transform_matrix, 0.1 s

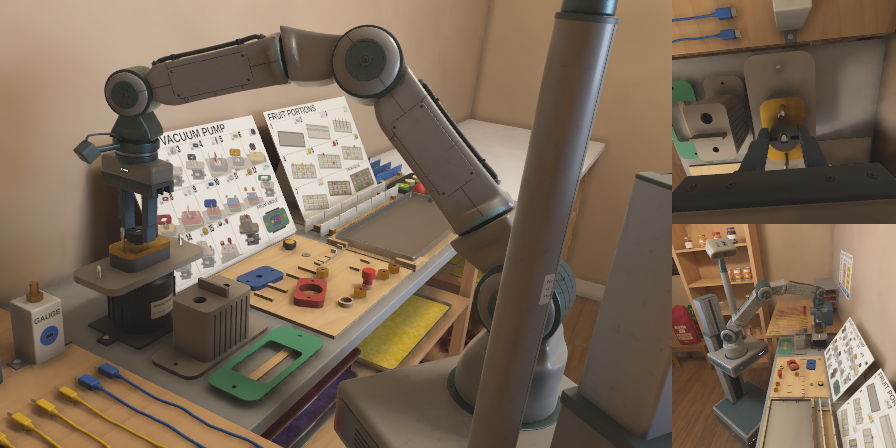R 473 443 173, -1 1 -100, 83 56 0, 36. Base. Camera -482 594 563, 82 -44 -35, -44 -89 9
matrix: -0.555 0.832 -0.008 0.473 0.831 0.556 0.006 0.443 0.010 -0.003 -1.000 0.173; gripper: 0.036
base: 0.000 0.000 0.000

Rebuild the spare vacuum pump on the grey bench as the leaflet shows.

matrix: -0.555 0.832 -0.007 0.473 0.832 0.555 0.007 0.443 0.010 -0.001 -1.000 0.166; gripper: 0.000
